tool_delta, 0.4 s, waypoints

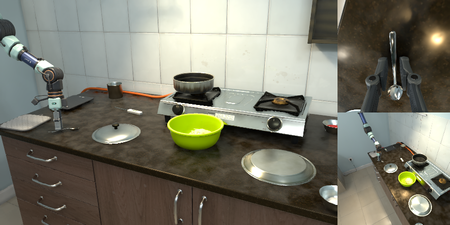R -524 526 1286, 1 98 -19, -12 19 97, 19. Base. Camera 552, -1 35 94, 100 4 0

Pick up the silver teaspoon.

R500501507501499500500 B500500500
